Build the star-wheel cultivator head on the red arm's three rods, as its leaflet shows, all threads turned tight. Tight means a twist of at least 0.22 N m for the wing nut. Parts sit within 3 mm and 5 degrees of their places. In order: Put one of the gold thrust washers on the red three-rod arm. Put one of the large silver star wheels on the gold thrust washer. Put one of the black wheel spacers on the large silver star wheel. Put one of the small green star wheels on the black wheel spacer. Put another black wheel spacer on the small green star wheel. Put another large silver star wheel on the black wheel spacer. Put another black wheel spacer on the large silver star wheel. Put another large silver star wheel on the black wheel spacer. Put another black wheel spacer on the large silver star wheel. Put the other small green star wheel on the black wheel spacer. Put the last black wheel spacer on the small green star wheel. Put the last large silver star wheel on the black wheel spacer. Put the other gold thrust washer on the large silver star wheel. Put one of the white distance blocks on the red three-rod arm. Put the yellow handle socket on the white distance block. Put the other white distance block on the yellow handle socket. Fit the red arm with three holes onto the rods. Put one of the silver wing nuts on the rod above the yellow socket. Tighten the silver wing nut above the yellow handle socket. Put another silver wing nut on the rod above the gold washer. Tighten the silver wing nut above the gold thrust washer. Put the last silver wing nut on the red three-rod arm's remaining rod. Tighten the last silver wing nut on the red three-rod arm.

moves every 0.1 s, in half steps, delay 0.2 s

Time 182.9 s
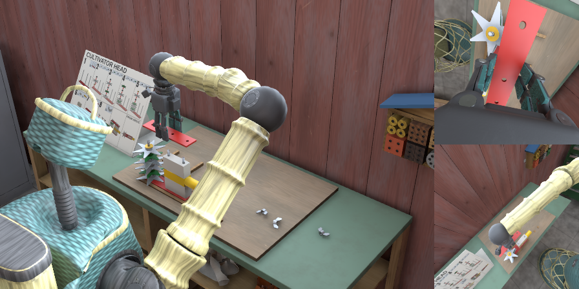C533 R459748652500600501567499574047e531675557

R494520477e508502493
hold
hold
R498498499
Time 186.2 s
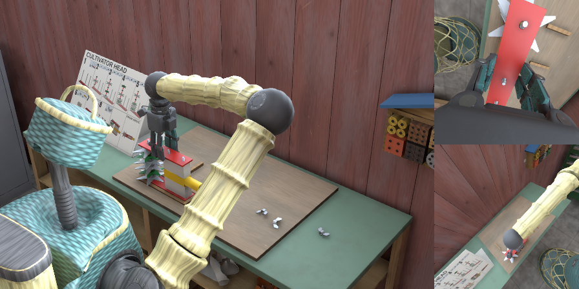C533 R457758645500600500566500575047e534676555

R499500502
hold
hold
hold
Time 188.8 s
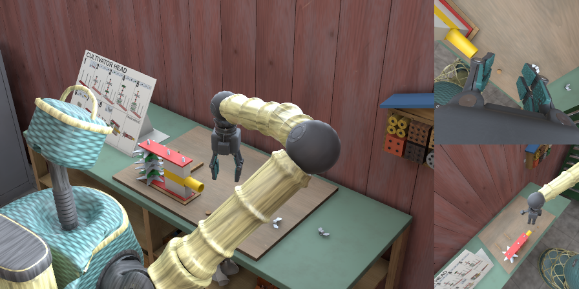C533 R512765613499600500595500469057e554672506

R579566453499550497500e520518454
R563558463498540499500
R540546476498526499500
R519524490499512497500
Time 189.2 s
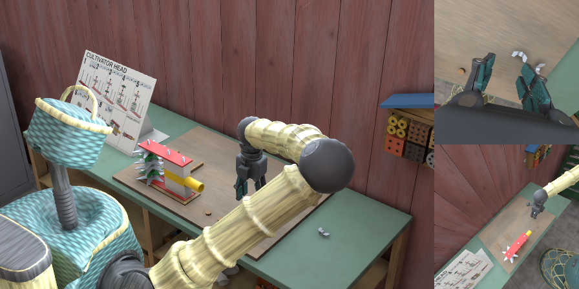C533 R529779603499600500578501437054e559677496

R504506497
hold
R500500500500500500500
hold
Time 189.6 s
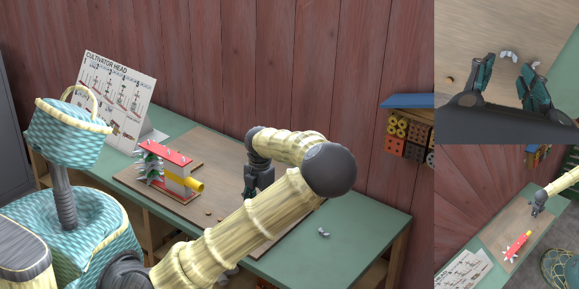C533 R531783602500600500574500433054e559677496

hold
hold
hold
R499514502500502500500
R498530504
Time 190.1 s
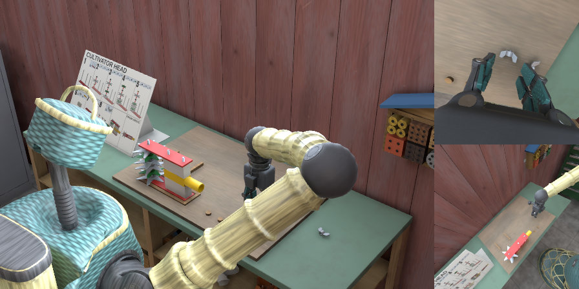C533 R531783602500600500574500433054e560677495

R498538504500502500500e509510518
R497532501e509512514
R498518499
hold
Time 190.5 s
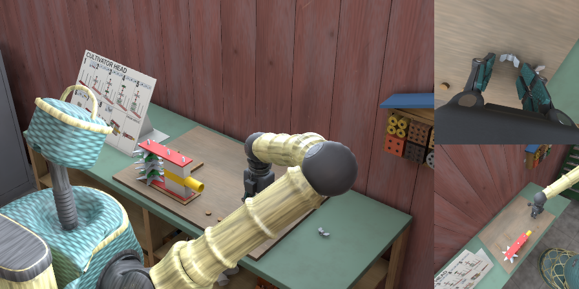C533 R531790602500600500573500432054e561679499

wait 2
R500500500
R500502500
R500506500
R498508499
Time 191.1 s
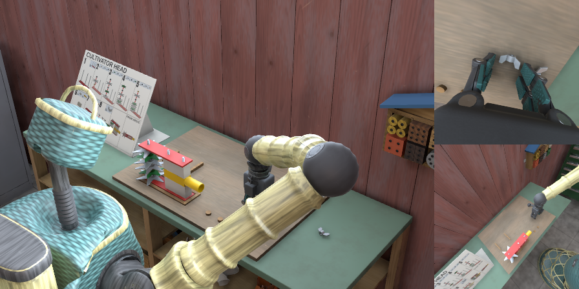C533 R531790602500600500573500432054e561679499

R498510499
R500500500
hold
hold
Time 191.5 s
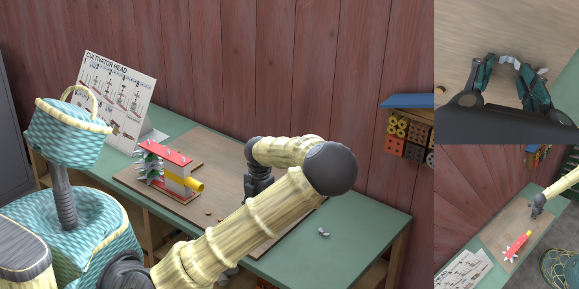C533 R531791602500600500573500432054e561679499

hold
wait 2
R498500499500500500482
hold
hold
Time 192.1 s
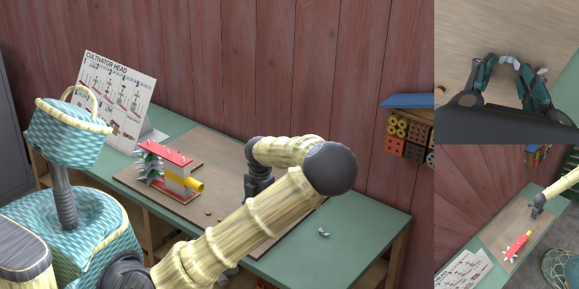C533 R531791602500600500573500432054e561679499

hold
hold
hold
R496472507496496503497
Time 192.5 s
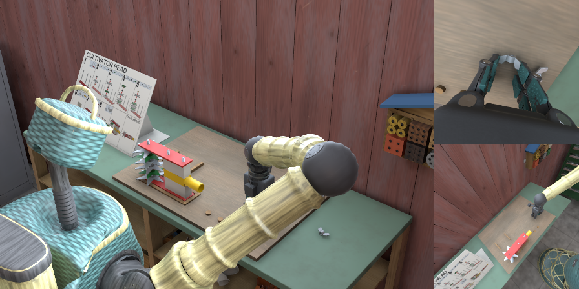C533 R531791602500600500573500432038e561679499

R493446517492488507497
R488448544479466514497e505514555
R481468567465446522500e506534616
R479488582456438524500e491538658
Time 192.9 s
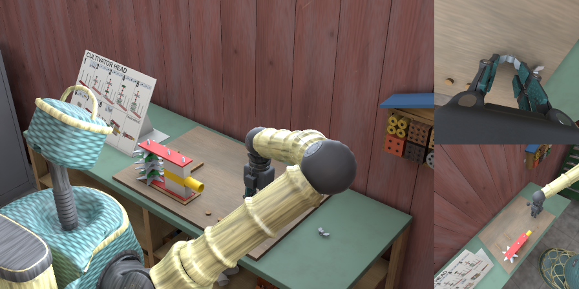C533 R529782606495600492581499441038e560679504

R477498583451434519500e470538676
R476500580451434512500e450540684
R478502581450434505500e432542679
R480502580450434501500
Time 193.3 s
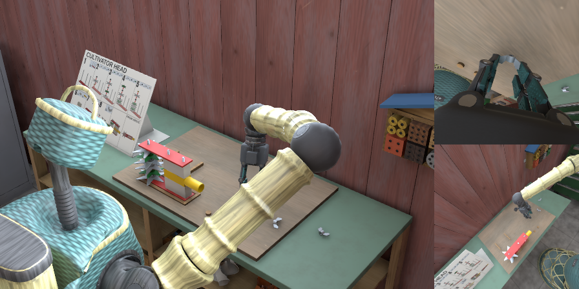C533 R525781623494589455599499486038e555687540

R481502578453436495500
R482500568458444489500
R485500558466454487500
R490502553472456485500e396502585
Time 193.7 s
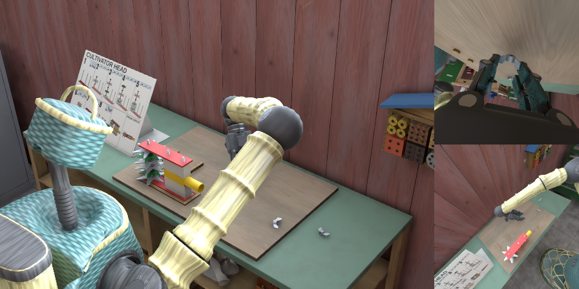C533 R521781640522568431595500531038e536695572

R490502553471454482500e369486580
R487498559471452478500e361488576
R487502559473454479500e372500566
R492516545480464483500e394506550
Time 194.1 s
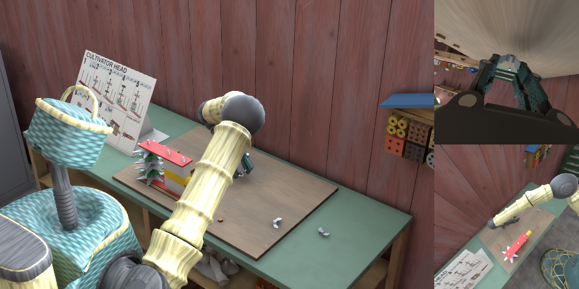C533 R519781652553548430580500560038e511695589

R495524531487474486500e419508534
R499514515e454504519
R500504504500494496500e484498505
hold
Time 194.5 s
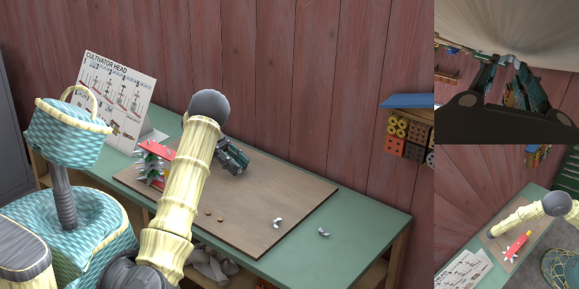C533 R517784659569534437567501574038e494697597

hold
hold
R500504500
R501508498
